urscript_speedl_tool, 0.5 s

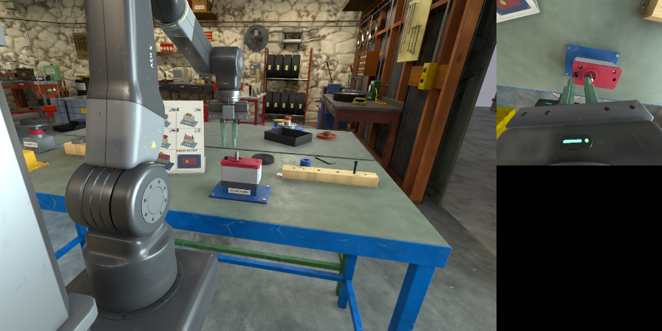R -54 202 723, 0 100 0, 100 0 4, 18. Base. Camera 367, 1 36 93, 100 -2 0

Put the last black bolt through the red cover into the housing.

speedl(in_tool([0.027, 0.170, -0.031, 0.01, 0.00, -1.11]), a=5)
rq_move(205)
set_base([0.000, 0.000, 0.000])
